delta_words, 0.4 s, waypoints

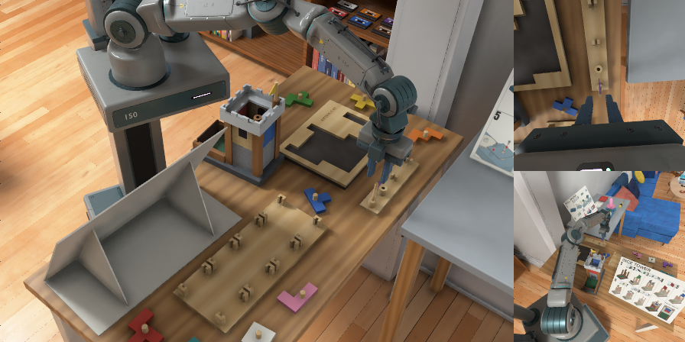R 288 965 960, 0 100 -1, 79 -1 -61, 24. Base. Camera 1079, 1 71 71, 100 -1 0

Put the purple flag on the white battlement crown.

R right 1 down 31 near 2 cw 1 B500500500
